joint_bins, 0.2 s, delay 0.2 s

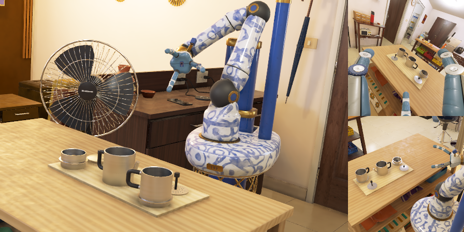R joints 36 -27 -70 145 44 90 -33, 185 -142 296, 95 28 -16, 26 -96 -12, 142, tips 0 -82 147, 71 41 147, -71 41 147. Torso joints 504. Base. Camera 1831 441 512, -92 -33 -22, -35 93 10

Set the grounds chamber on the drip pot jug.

132 124 143 128 132 123 131 255 128 130 128 126 127 128 130 127 128 128 128 128 128
